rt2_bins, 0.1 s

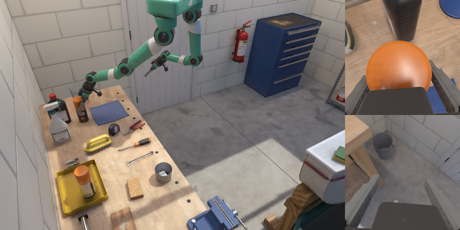R 352 -199 99, 66 0 -75, 0 -100 0, 80. L 521 422 105, 39 31 -87, 61 -79 0, 80. Base. Camera -556 1316 1038, 33 -72 -62, -91 -42 0

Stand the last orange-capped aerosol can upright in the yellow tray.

0 128 128 128 128 128 128 0 128 128 128 128 128 128 0 128 128 128
